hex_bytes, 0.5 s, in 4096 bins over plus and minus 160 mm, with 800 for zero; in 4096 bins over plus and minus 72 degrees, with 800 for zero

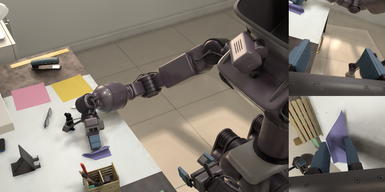R -198 1164 1096, 24 61 -76, -18 79 58, 30. L 163 1063 906, -48 22 85, 86 -11 51, 94. Camera 1198, 0 64 77, 100 1 0

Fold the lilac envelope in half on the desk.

80186F700800800800AD68008007FF800800800000
